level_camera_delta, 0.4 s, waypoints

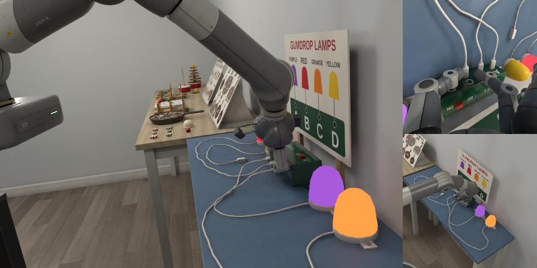R 163 341 917, 6 86 50, -5 -50 87, 21, tips 0 -24 175, 30 124 157, 0 20 177, -30 124 158. Camera 400, -3 25 97, 99 12 0

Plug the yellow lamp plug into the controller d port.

R432489628451496497502t500500501i500501499m500502501r500501499
